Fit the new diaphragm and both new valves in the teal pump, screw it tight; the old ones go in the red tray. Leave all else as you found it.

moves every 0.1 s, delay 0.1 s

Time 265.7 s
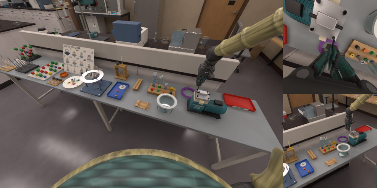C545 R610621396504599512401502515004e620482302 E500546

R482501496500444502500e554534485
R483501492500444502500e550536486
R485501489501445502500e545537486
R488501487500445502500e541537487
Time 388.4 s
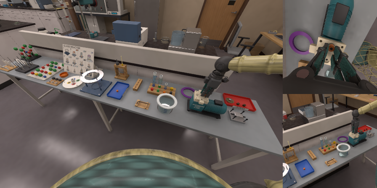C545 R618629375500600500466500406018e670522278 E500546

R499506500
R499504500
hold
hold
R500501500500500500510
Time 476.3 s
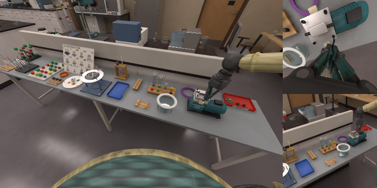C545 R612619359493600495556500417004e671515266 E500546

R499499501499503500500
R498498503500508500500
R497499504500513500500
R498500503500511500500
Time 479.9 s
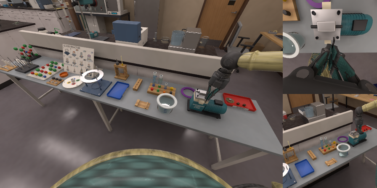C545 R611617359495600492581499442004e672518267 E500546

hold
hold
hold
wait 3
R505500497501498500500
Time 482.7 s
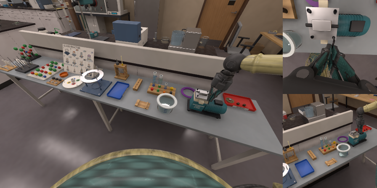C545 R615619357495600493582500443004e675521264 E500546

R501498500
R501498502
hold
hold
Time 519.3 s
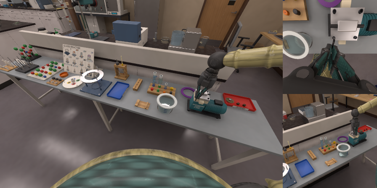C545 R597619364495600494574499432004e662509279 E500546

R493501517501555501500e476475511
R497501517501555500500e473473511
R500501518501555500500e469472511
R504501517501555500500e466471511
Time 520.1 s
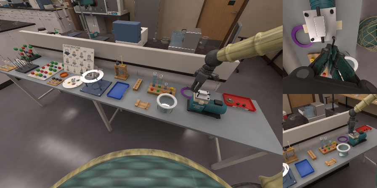C545 R597620378494600506426500433004e636485289 E500546

R517500505500555499500e449474513
R517500501500555499500e448476513
R518500497500556499500e447479514
R516500493500555499500e447482514
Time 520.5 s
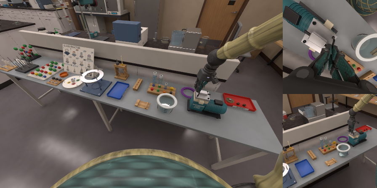C545 R604620381500600508400499510004e616475294 E500546

R515500490499555498500e447486514
R512500486499555499500e448489514
R509500484499555499500e450492513
R505500482499555499500e450495513
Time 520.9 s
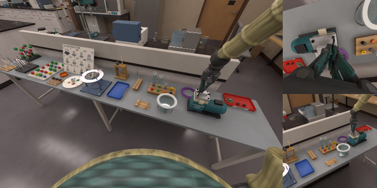C545 R612620376507600505449499586004e590468300 E500546

R502500481499555499500e452497513
R497500481499555499500
R494500482499555500500
R490500483499554500500
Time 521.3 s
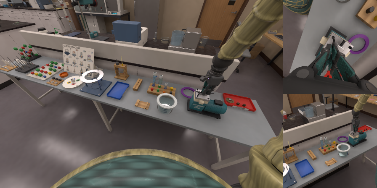C545 R613620369508600499520500598004e575467304 E500546

R487500485499554500500e455506512
R484500488500555500500e457508511
R482500491500555501500
R481500496500555501500
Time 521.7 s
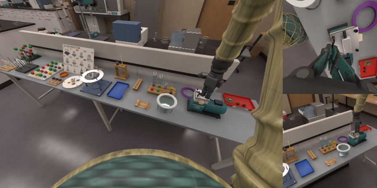C545 R608620362504600493591499542004e551470310 E500546

R480500499500553501500
R485500501500540500500
R491500502500524501518
R496500501500510501500
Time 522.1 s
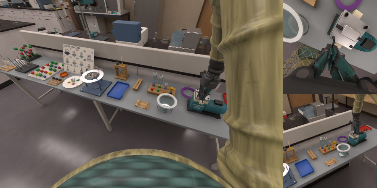C545 R602620361499600492598499479004e537475314 E500546

R499501500500503501500
hold
R499499500
R499495500
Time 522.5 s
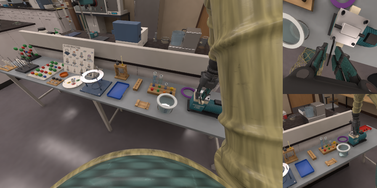C545 R601620362498600492595500469024e536477315 E500546

R500490500501498500500
R500490499504488499500e509485484
R499494497507476498500
R499497497506461499500
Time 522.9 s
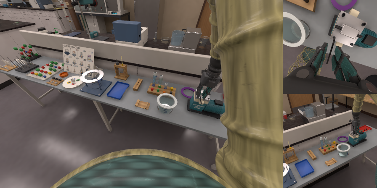C545 R601617362499600494597500477024e537473311 E500546

R500499499503449500500
R500500500500443500500
R500500500499442500500e551487482
R500499500500442501500
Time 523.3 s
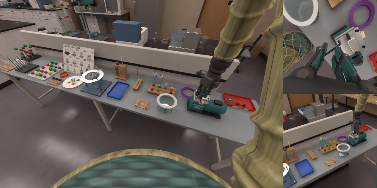C545 R600617361501600500589499545024e553465302 E500546

R500499499500442501500
R500500499500442500500
R499500500499442500500
R499500500499442500500
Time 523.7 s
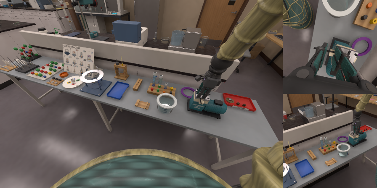C545 R600616361500600500522500598024e574461295 E500546

R500500500500442500500e549503486
R500500500500442500500
R500500500499442500500
R500500500499442500500
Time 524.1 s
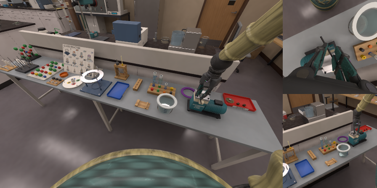C545 R600617361501600500439500579024e595463289 E500546

R499499500500442500500e553515484
R500499499500442501500
R501500499500442500500
R500501501500442500500
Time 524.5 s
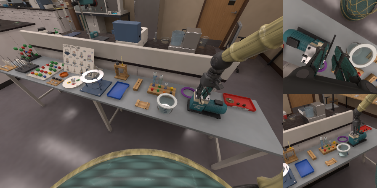C545 R600616361500600500400500504024e617469283 E500546

R498500501499442500500e549528489
R499499500499442500500
R500500499500442500500e544532490
R500500499500442500500
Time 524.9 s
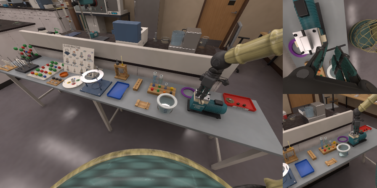C545 R600616361500600500433500425024e637480278 E500546

R499500500500442500500
R499500500499443500500e532532495
R499500500499443500500
R500501500500444500500
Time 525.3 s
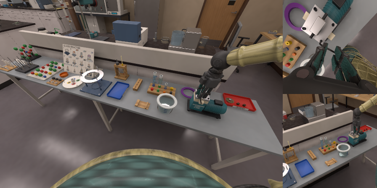C545 R600616361501600500514500401024e653494275 E500546

R499500500500445500500e522528496
R498499499499451500500
R500500500499459500500
R500500500500470500500
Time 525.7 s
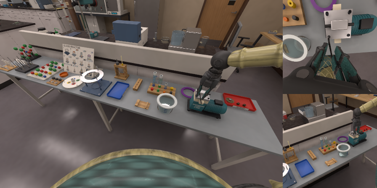C545 R600616361501600500585499447024e663506273 E500546

R499500500500481500500
R499499499500491500500e505506499
hold
R499500500
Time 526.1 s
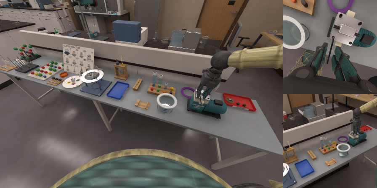C545 R600616361501600500595499470024e665509273 E500546

hold
R499500500500500500500
hold
hold
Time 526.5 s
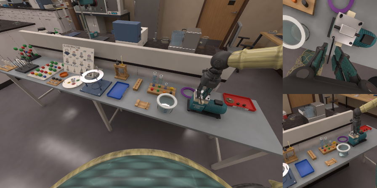C545 R600616361501600500595499470024e665509273 E500546

R500502500500498500500
R500506499500494501500
R501508499500494501500
R502508499
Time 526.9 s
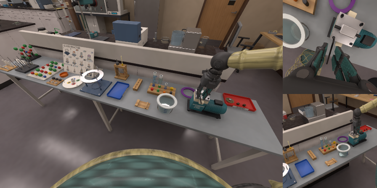C545 R601617361500600500597500474024e666510273 E500546

R501506500
R499503500500500500476
hold
hold
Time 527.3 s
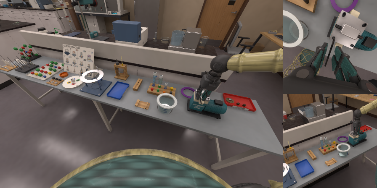C545 R601620361500600500597500476024e666512273 E500546

hold
R499500500500501500500
R495499503498517501500
R489499508494539502500e484485517
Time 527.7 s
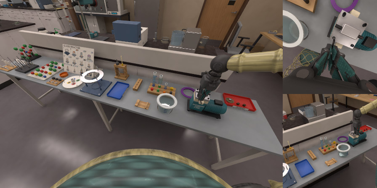C545 R601620361500600500597500476004e666512274 E500546

R486499512494552502500
R487500514498555501500
R490501515501555500500e476475512
R493501516501555500500e474475512
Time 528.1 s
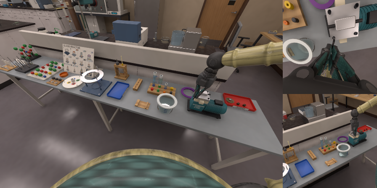C545 R596620365495600495560499420004e657503281 E500546

R497501517500556500500e469472513
R500501518500556499500e465471514
R504501517501556499500
R508501516501555499500
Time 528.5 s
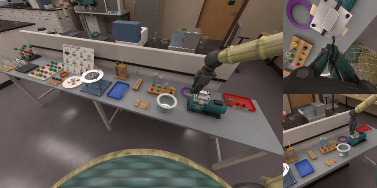C545 R594620373493600500482499402004e645492287 E500546

R511501514500555499500
R514501512500556499500e454473514
R516501508500556499500e453475513
R517501504500555499500e450477513
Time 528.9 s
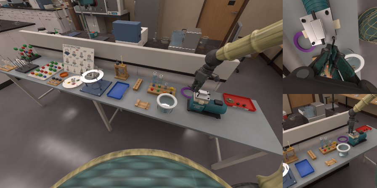C545 R599620379495600506415499447004e628481292 E500546

R518501500499555498500e448479514
R518501497499555498500e448482514
R516501493499555499500
R515500490499555499500
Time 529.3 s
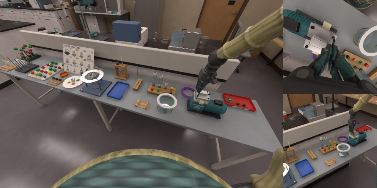C545 R606620380501600507404499527004e608472297 E500546

R512500486499555499500
R510500484499555499500
R506500482499555499500e453497513
R502500481499555500500
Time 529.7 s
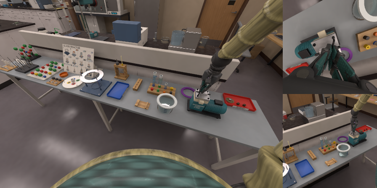C545 R612620375506600504455499589004e587468302 E500546

R498500481499555500500
R494500482499555500500
R490500483498554500500
R488500485499554500500e453508513
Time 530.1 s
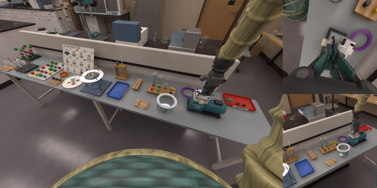C545 R613620368506600499536499593004e568468307 E500546

R485500488499555500500e454510513
R483500491499555501500
R481500495499555501500
R481500499500554500500
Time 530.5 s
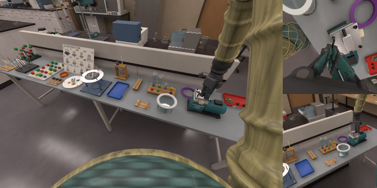C545 R607621362503600494593500536004e548472312 E500546

R484500501500543500500
R490500502500527501518
R495501501500513501500
hold
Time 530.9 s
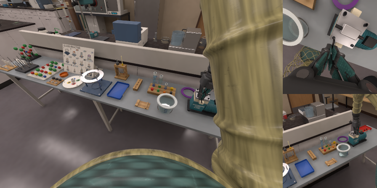C545 R601620362499600493596500474004e532479316 E500546

R499500500
hold
R500496499500500500500e505495495
R500492499e508490491
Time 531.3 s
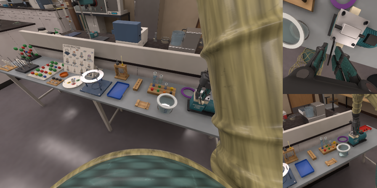C545 R601621362498600493596500470024e531479316 E500546

R501490498503492500500e519481483
R501492497507480499500e524476477
R501496497506466499500e528478478
R501498499503453500500e536481482
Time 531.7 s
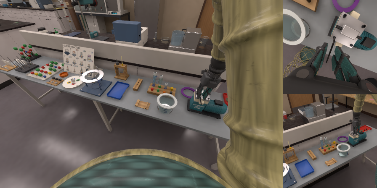C545 R601617361500600499600500490024e541470308 E500546

R500500500500446500500
R500500500500445500500
R500499499500445500500e547488483
R500499500500445500500
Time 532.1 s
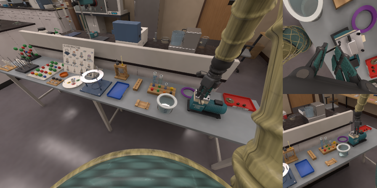C545 R601617361500600500583500556024e554465302 E500546

R500500500500445500500
R499500500500445500500
R499499500499445500500e546498485
R500499500499446500500
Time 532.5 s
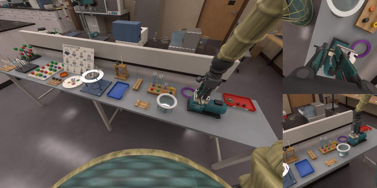C545 R601617361500600500514500599024e574461296 E500546

R501500500500446501500
R500500500500445501500
R499500499500445500500
R499500499500445500500
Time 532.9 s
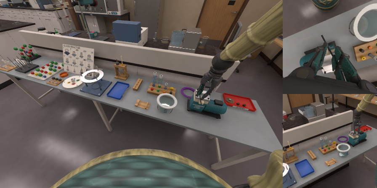C545 R601617361500600500437500577024e594462289 E500546

R499500500500445500500e548513486
R500500500500446500500
R500500500500445500500
R500500500500445500500e549522487
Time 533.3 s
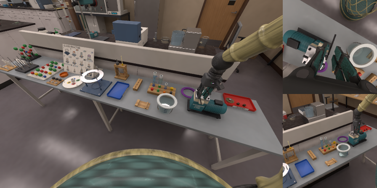C545 R601617361500600500400500506024e613467284 E500546

R499500500500445500500
R500500500500445500500
R500500500500446500500e544529489
R499500500500446500500
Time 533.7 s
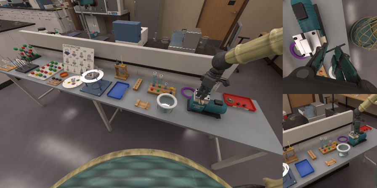C545 R601617361500600500429500430024e633477278 E500546

R499500500500445500500
R499500500500445500500e535531493
R499499500500445500500
R500500499500445500500e529531494
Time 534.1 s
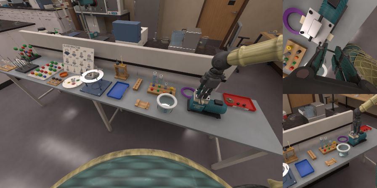C545 R601616361500600500504500400024e650491275 E500546

R499500499500445500500
R499500500499445500500e522528497
R499500500499452500500e524532497
R499500500500461500500
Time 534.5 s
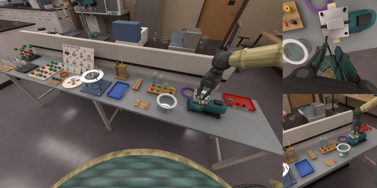C545 R601616361500600500576500435024e661503273 E500546

R500500500500472500500
R499500500500482500500e506509499
R498499500500491500500
hold
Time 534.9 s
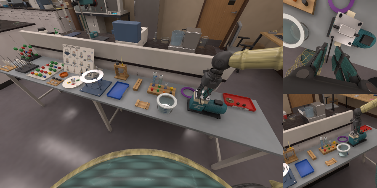C545 R601616361500600500597500475024e667511272 E500546

hold
hold
hold
R499504499
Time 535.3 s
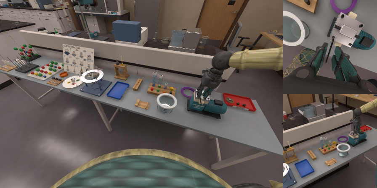C545 R601616361500600500597500477024e667512272 E500546

R499507499500499500500
R499509500
R500507500
R500505500
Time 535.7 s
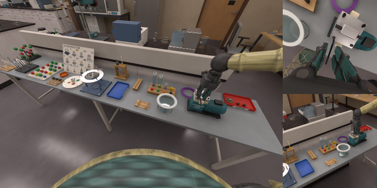C545 R601620361500600500598500478024e667512273 E500546

R500502500500500500476
R500501500
hold
hold
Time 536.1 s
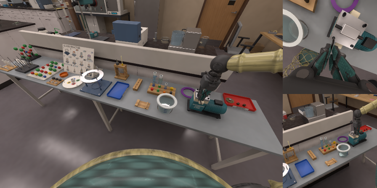C545 R601621361500600500598500478005e667512273 E500546

R498499500500504500500
R492499504497523502500
R487498509494544503500e483484519
R485499512495554502500e479480519
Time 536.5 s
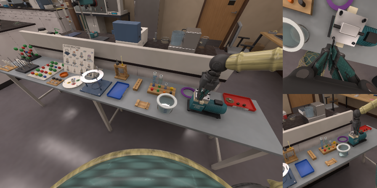C545 R599620362498600497590501456004e665511275 E500546

R487500514499555501500e477476514
R490501515501556500500e475474512
R493501517501556500500e472473512
R497501518501556500500e469472512
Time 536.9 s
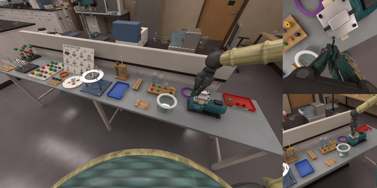C545 R594620369493600498517500402004e652498284 E500546

R501501518501556500500e466471512
R505500517501556500500e463471512
R508500515500555500500e460471512
R512500513500555499500e456471513
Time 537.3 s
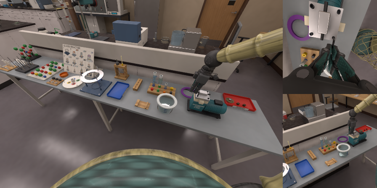C545 R596620377493600504439499421004e637486289 E500546

R514500511500556499500e453472513
R516500507500556498500e451474513
R518500503500556498500e449476513
R518500499500555499500
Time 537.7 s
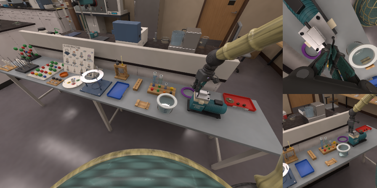C545 R602620380498600507401499483004e623478293 E500546

R518500496499555499500
R517500492499556499500
R514500488499556499500
R511500485499555499500
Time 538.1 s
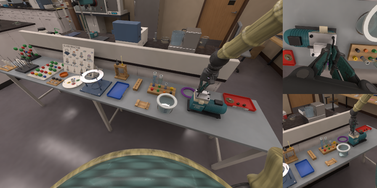C545 R609621379503600506422499562004e602470298 E500546

R508500483499555499500e454494513
R505500481498555500500e456497512
R501500481499555500500e454499512
R497500481499555500500e452501513
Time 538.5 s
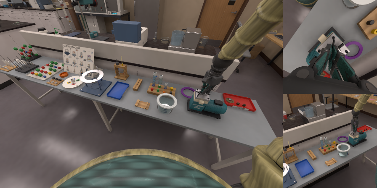C545 R613621372506600501494499600004e583467303 E500546

R493500482499555500500e451503514
R489500484499555500500e452506513
R486500486499555500500
R484500489499555501500
